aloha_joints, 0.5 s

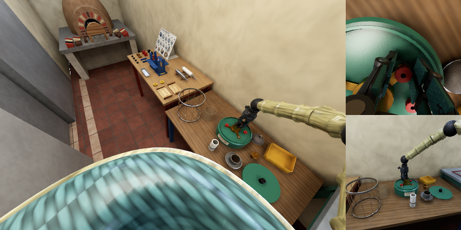R joints 93 10 44 65 -64 -52 28, 885 -34 815, 0 0 -100, 28 -96 0, 33. Torso joints 784. Base. Camera 106 50 1624, 46 40 -80, 66 -75 0
[1.621, 0.168, 0.774, 1.131, -1.110, -0.901, 0.494, 0.29, 0.784, 0.000, 0.000, 0.000]

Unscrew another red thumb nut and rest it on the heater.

[1.761, -0.034, 0.343, 1.145, -0.529, -0.700, 1.380, 0.29, 0.783, 0.000, 0.000, 0.001]
